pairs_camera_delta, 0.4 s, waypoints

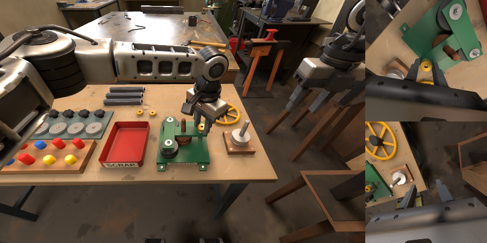R 323 -39 389, 0 70 72, 99 7 -7, 50. L 63 18 470, 0 70 71, -64 -55 54, 32. Base. Head 0 46. Camera 1233, 0 -70 -72

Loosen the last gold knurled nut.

R: position x=+1 y=+0 z=+0 rotation rx=+0.0 ry=-0.2 rz=-0.3 | L: position x=+0 y=-1 z=+0 rotation rx=+0.0 ry=-38.8 rz=-39.8 grip=-16 | base forward=+0 left=+0 turn_left=+0.0 | head pan=+0.1 tilt=-0.2
